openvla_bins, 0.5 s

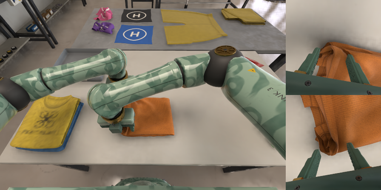R -75 131 482, 10 58 81, 99 -6 -8, 58. L -76 14 565, 9 59 81, 100 -6 -7, 58. Base. Head 0 54. Camera 514, 0 -59 -81

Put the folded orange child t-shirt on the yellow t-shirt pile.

128 139 143 129 125 130 134 128 139 143 127 126 129 133 128 128 128 128 128
